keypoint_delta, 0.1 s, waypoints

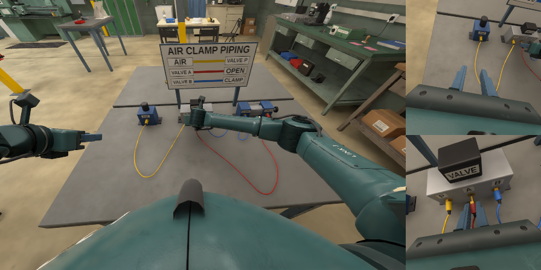R -28 465 511, -6 71 70, 100 1 7, 13. L -347 316 277, 9 71 70, 99 -1 -12, 32. Base. Head -4 48. Camera 1373, 0 74 67, 100 0 0

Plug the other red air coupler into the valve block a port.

R499499508512500500487499499 L501500500499500501498500500 B500500500 E501499
